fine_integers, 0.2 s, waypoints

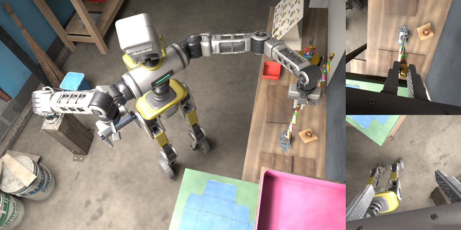R 298 -271 564, 0 0 -100, 0 -100 0, 110. L 534 407 351, 0 1 -100, 80 60 1, 15. Base. Camera 863 -241 1388, -52 16 -84, 55 82 -19
29822,-27150,56421,-31412,-1,-8,11000,53432,40663,35141,-13981,-28123,-131,1530,0,0,0

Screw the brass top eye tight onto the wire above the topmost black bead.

29843,-27142,56418,-31413,-1,-3,11000,53511,40724,35141,-14471,-27876,-131,1030,1,-2,-2
